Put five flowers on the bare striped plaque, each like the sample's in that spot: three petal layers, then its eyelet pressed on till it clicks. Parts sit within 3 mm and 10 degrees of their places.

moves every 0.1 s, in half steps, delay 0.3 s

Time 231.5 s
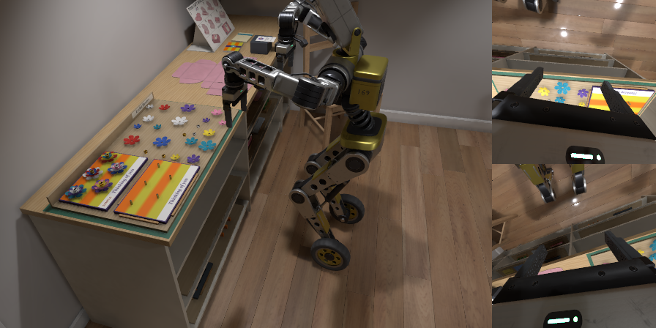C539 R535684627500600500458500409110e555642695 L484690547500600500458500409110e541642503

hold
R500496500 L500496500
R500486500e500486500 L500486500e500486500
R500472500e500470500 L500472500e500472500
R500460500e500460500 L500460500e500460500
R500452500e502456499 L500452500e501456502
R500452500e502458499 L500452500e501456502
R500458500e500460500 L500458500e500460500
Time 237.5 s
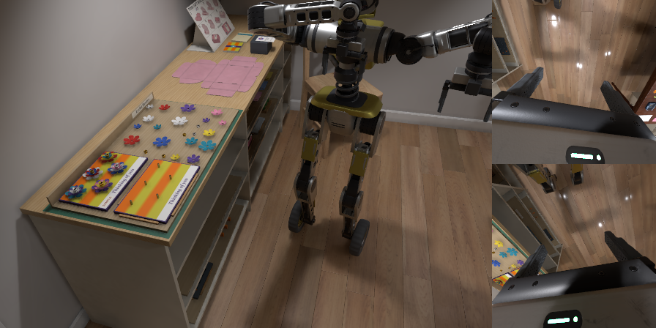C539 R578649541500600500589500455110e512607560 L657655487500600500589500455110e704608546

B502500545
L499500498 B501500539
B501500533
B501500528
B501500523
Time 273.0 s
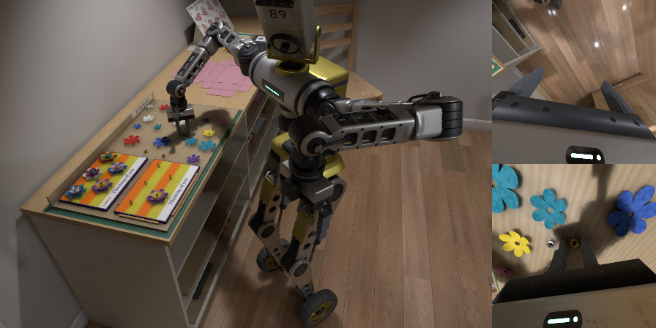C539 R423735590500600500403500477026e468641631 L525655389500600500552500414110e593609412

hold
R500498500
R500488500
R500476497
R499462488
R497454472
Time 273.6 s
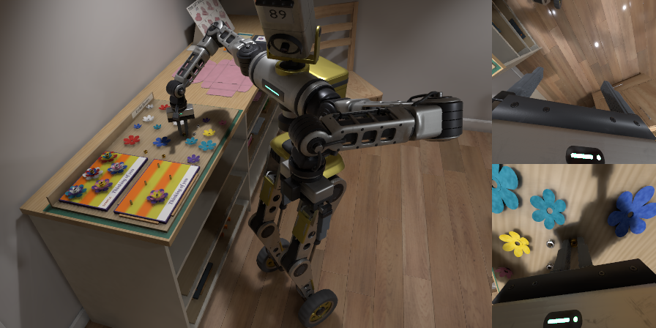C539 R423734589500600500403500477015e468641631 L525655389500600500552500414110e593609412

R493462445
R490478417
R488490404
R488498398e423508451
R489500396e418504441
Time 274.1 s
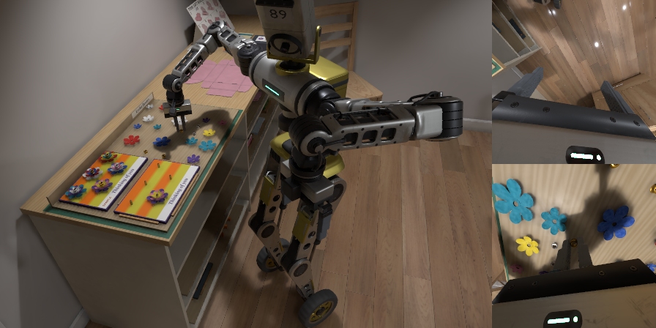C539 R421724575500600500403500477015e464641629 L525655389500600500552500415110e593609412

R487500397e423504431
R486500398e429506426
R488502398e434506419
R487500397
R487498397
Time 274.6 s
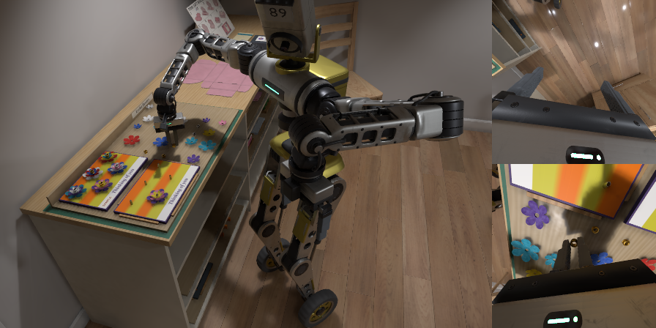C539 R418724550501600501403501477015e443643612 L525655389500600500552500415110e593608412

R489500396
R489500396
R487500397
R487500400
R489500406
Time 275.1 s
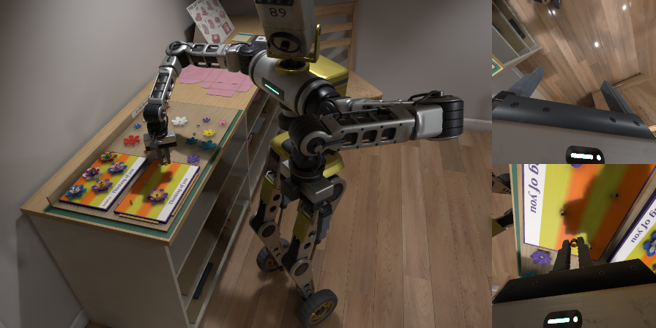C539 R414724518501600500403501477015e429646588 L525655389500600500552500414110e593608412

R490498417
R494500442
R496500465
R498500484
hold
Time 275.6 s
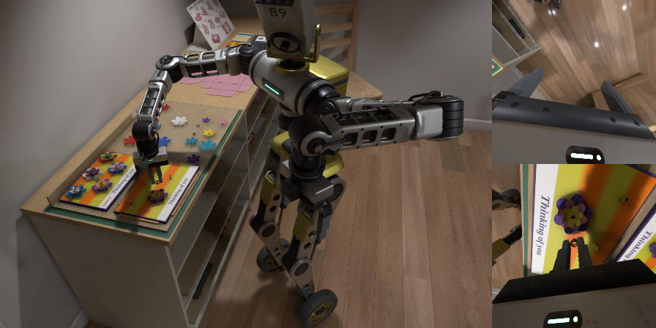C539 R412724497501600500403501477015e426648565 L525655389500600500552500414110e593608412

hold
R501500492
R504500482
R505504474
R507508472
R506512481e502500479
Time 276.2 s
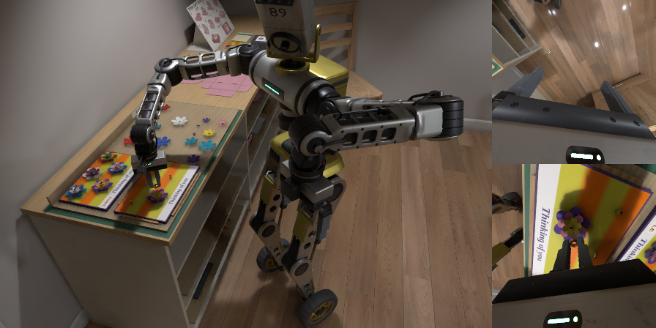C539 R412724494500600500403500477015e426649562 L525655389500600500552500415110e593608412

R501514494
R499514498
R500516500500500500510
R500510500501500502507
hold
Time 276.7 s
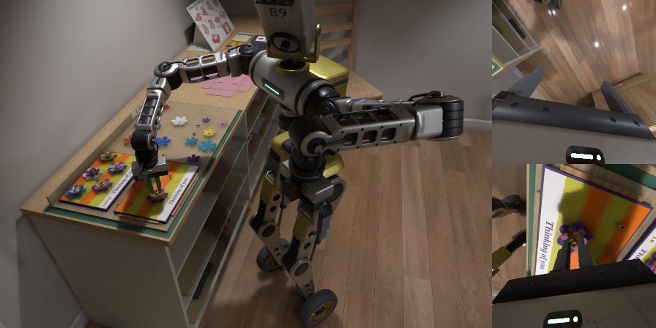C539 R413727490500600500403500477015e426650557 L525655389500600500552500414110e593608412

hold
hold
hold
R500488500497500500500
R500480500497500500479
R500486500
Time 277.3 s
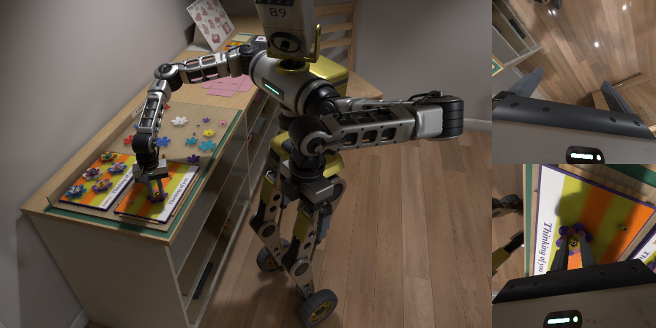C539 R413728490500600501403500477022e426650556 L525655389500600500552500415110e593608412

hold
hold
R500502500
R500508500
R500516500
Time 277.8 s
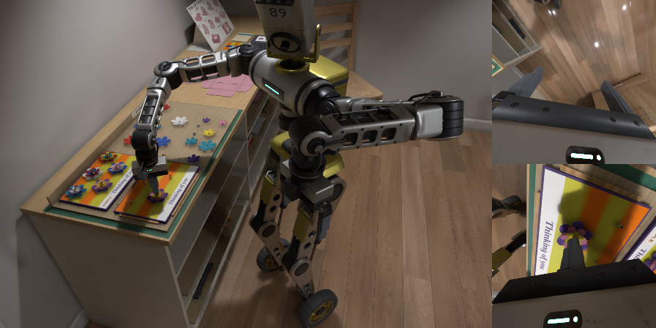C539 R413726490500600499403500477000e426649558 L525655389500600500552500415110e593608412

R500522500
R500524500
R498528501
R498536501
hold
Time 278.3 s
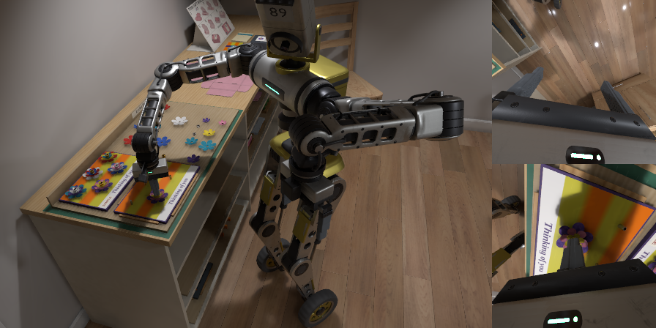C539 R413728490500600499403499477000e426650557 L526655389500600500552500414110e593608412

hold
R500524503502500499500
R500512503503500498500
R499490508
R497470520500500500512
R494464545
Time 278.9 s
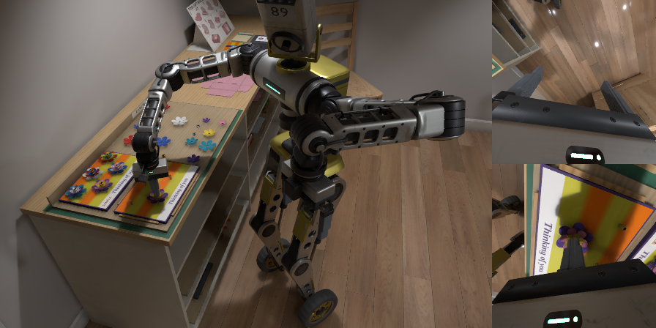C539 R413728490500600501403500477000e426650556 L526655389500600500552500415110e594608412

R490476573500500500511
R486490591
R485500599499500498512
R486504604
R487506605500500500512
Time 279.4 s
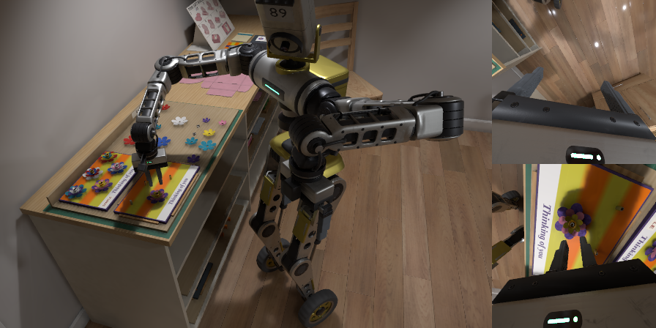C539 R411722502500600501403500477023e426646572 L525655389500600500552500415110e593608412

R486506604
R484506602502500499511e531488577
R484504602
R487504602500502500512
R486504604
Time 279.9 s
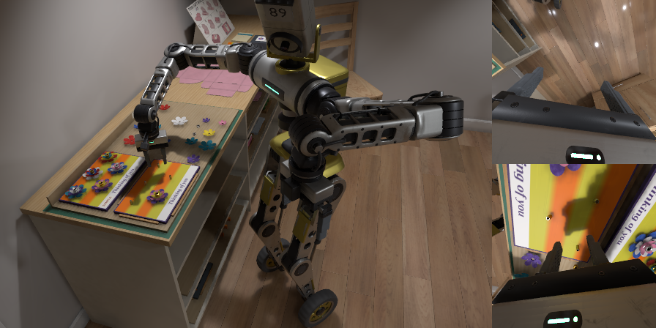C539 R407723533501600500403501477058e433645596 L525655389500600500552500414110e593608412

R484506602502500499512
R485508599
R487510595
R488518587
R489526571
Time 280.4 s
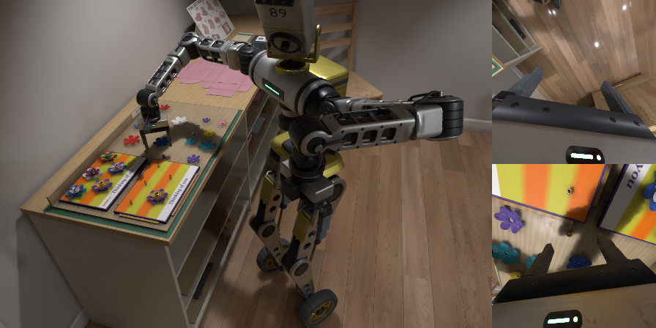C539 R403725561501600500403501477082e444644613 L525655389500600500552500415110e593608412

R494530545
R497526520
R499514506
hold
R500500500
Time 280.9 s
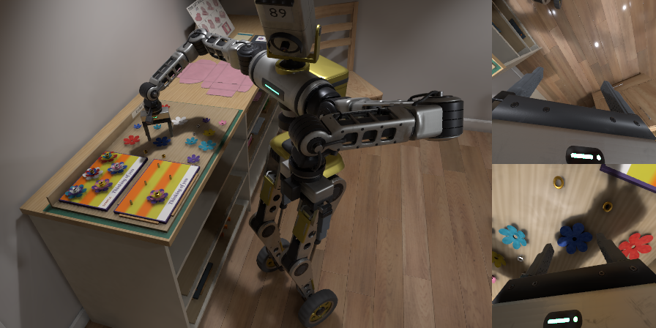C539 R401730577501600500403501477082e450644619 L525655389500600500552500415110e593608412

hold
R500502500
R499510498500502503500
R500516497
R500520497498500501500
R500518500
R500512500
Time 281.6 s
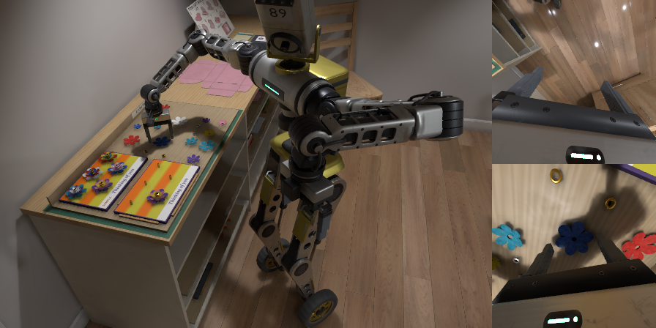C539 R401733577500600500402500478082e449644618 L525655389500600500552500414110e593608412

hold
hold
R500500500500500500497
R500500500500500500496
hold
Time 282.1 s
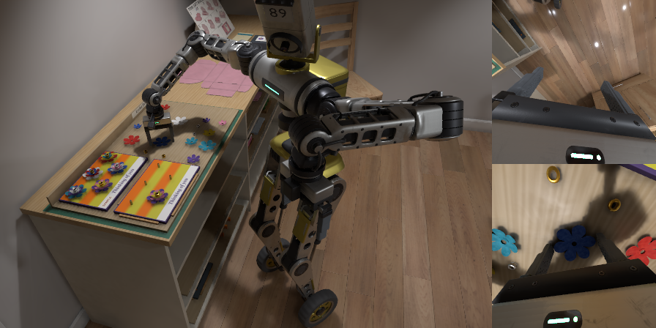C539 R401736577500600500402500478082e449645618 L525655389500600500552500415110e593608412

R500500500500500500497
hold
hold
R500498500
R500494500
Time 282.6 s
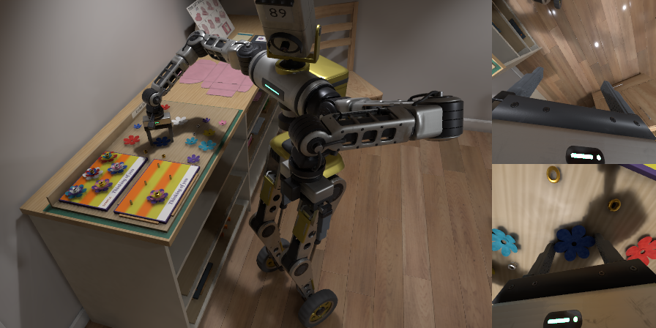C539 R401736577500600500402500478076e449645618 L525655389500600500552500415110e593608412

R499488498
R499472498
R502456493
R511454474
R517460450
R523474425
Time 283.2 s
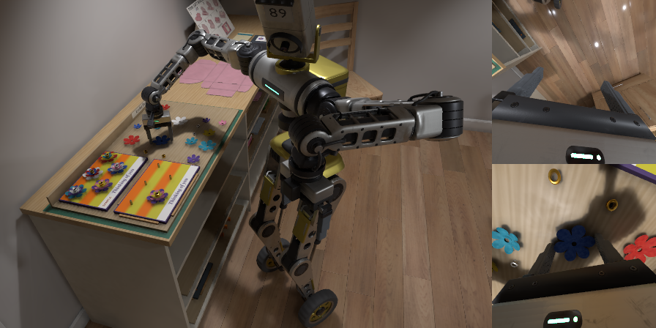C539 R401731577500600500402500478076e450644619 L525655389500600500552500415110e593608412

R530488410e466496468
R534496402
R534498399
R535502401
R532500400500498500500
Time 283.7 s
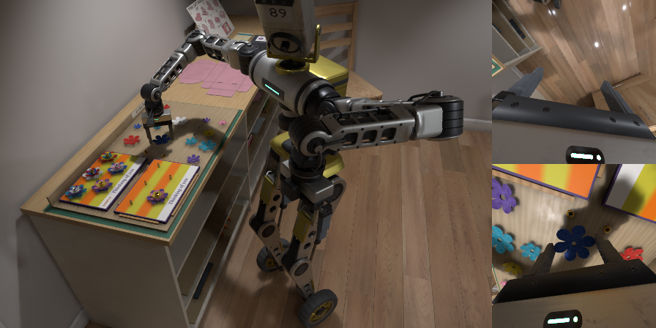C539 R408724556500600500402499478076e444643613 L525655389500600500552500415110e593608412

R530500407e459504433
R529500418e467502440
R520500440e477500452
R511500464e488502474
R504500485
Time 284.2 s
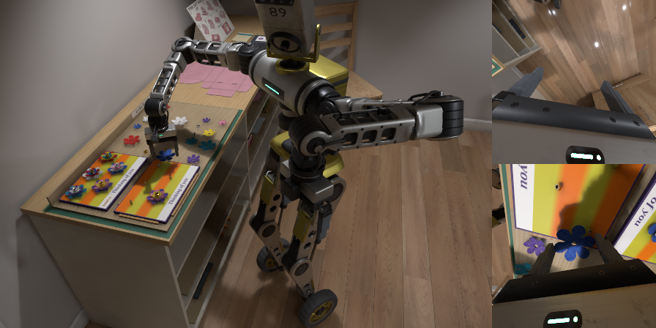C539 R416724530500600500403500477076e433645596 L525655389500600500552500414110e593608412

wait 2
R501500502
R502500499
R503500488
R506500475
R510500460
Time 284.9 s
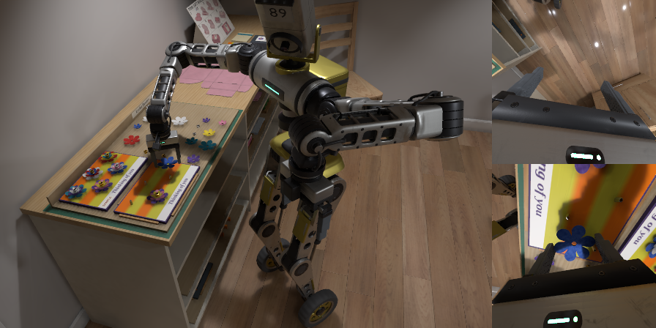C539 R418724525500600500403500477076e431645592 L525655389500600500552500415110e593608412

R514502452
R511510464
R504516482
R501518494
R502518499
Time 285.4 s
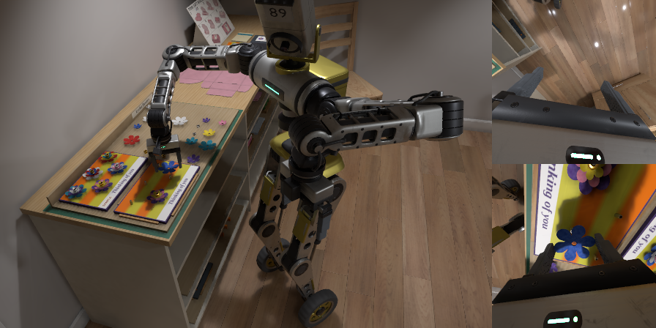C539 R420725516500600500403500477076e428647584 L525655389500600500552500415110e593608412

R500520500
R499522498
R500522500
R500518500500500500507
R500510500
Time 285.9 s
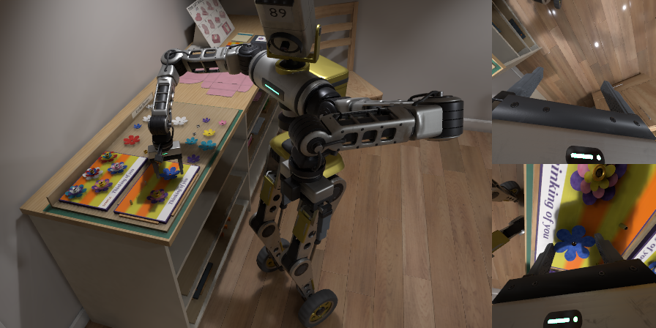C539 R421729515500600500403500477076e428649582 L525655389500600500552500414110e593608412

hold
hold
hold
R500488500
R498472501
R496458508498502501500
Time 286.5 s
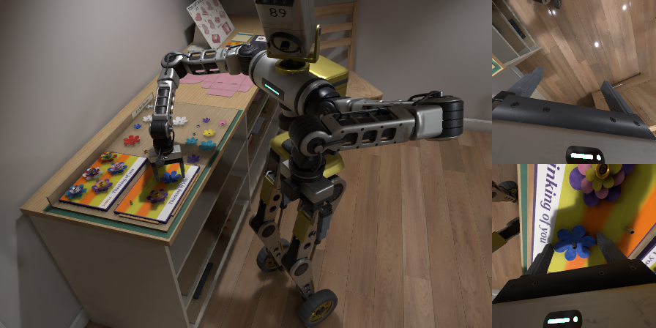C539 R421733515500600500403500477083e428651581 L525655389500600500552500415110e593608412

R493454520500504500500
R481464547500508500500e512474546
R469478576500514500500
R463492593499516498500
R460502600500518500500
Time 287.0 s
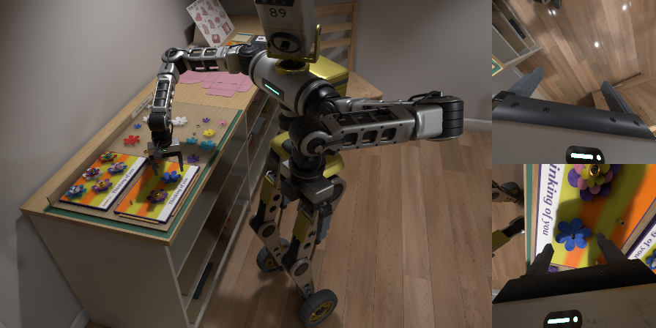C539 R419724518499600500402499479083e430646588 L525655389500600500552500415110e593608412

R459504601502518499500
R459504601502518499489
R459504601500518500500
R460504600500518500481
R459504601501520502500
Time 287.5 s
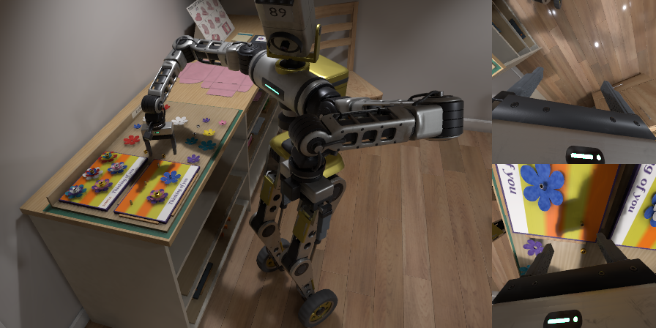C539 R409722544500600499400500495083e440644607 L525655389500600500552500415110e593608412

R459504601501520502500
R459504601500518500500
R458502600500518500500
R458502600500518500500
R460504600500518500500
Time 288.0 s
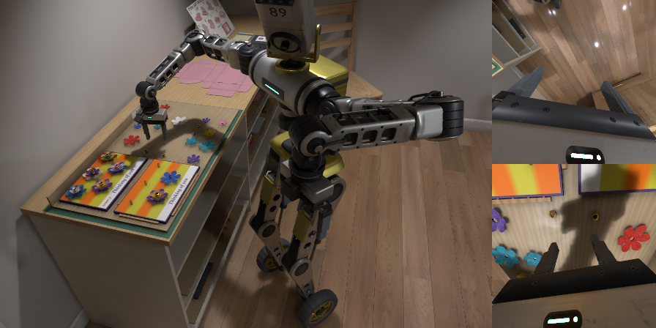C539 R396723575500600499401500515062e449643618 L525655389500600500552500414110e593608412

R460504600501518502500
R459504601503518500500
R459506599502518499500
R461508595500518500500
R465516587501516502500e468510471
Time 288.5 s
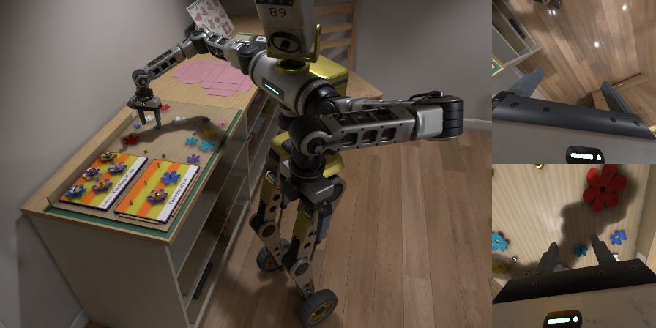C539 R386724600500600499405500531062e451643620 L525655389500600500552500414110e593608412

R470526573501514502500
R478526547501508502500
R492528523
R496516508501502502500
hold
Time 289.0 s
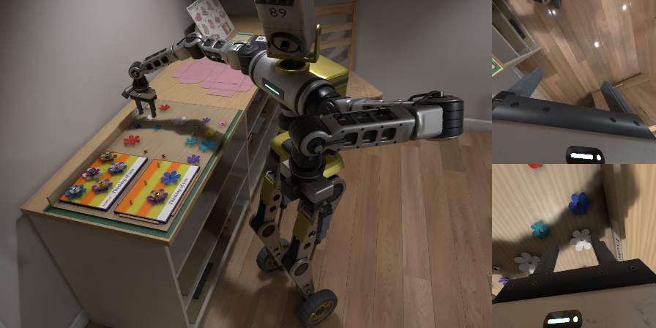C539 R377729623500600499410500544062e443648611 L525655389500600500552500414110e593608412

R500500500
hold
hold
R501506502502500499500
R500514500
R500518500
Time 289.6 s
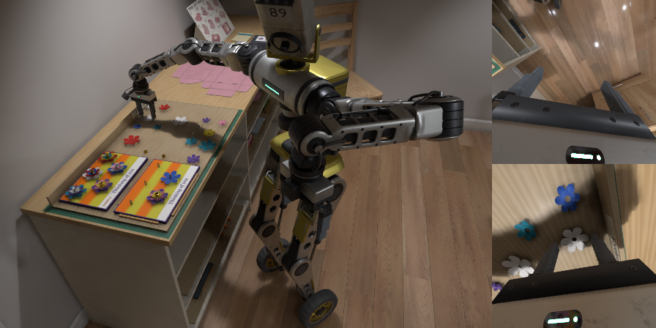C539 R376732624499600500411499545062e442649610 L525655389500600500552500415110e593608412

R499516498499498498500
R500510500
R499504498500500500500
hold
R500500503500500500497
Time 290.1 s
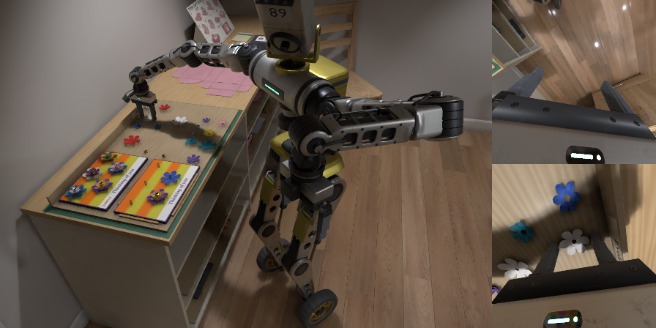C539 R376735624501600500410501544062e440652607 L525655389500600500552500415110e593608412

R501500502500500500496
hold
R500500500500500500497
hold
hold
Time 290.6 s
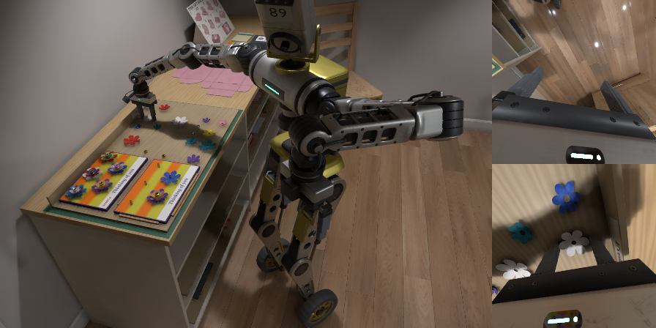C539 R377735624500600500410500544058e441652607 L525655389500600500552500414110e593608412

R500500500
R500496500
R500488500
R500472500
R502458493
R512454473500498500500
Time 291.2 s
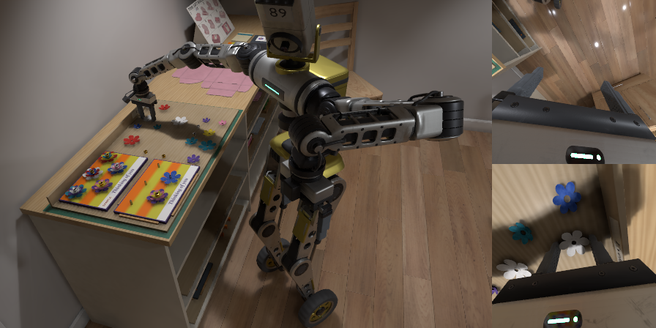C539 R376734624500600500410500544055e441652608 L525655389500600500552500415110e593608412

R523460450
R534476429500496500500
R541490414500496500500
R542496406500496500500
R544498402499496498500
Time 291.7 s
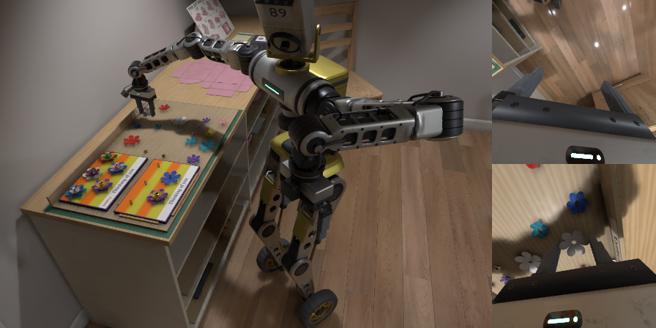C539 R381724615500600500410500543055e448644617 L525655389500600500552500414110e593608412

R545500403499494498500
R545502403
R545502403500496500500
R543500405499494498500
R543500405499494498500
